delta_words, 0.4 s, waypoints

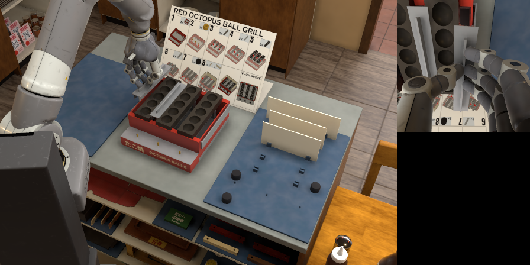R -187 1123 1347, 2 100 0, -86 2 51, 0, tips 0 -11 175, 30 10 177, 0 9 177, -30 9 178. Base. Camera 2146, -1 72 70, 100 1 0

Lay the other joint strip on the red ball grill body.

R right 116 up 18 near 90 tipnear 1 ccw 2t500526485i500485493m500485493r500484493 B500500500
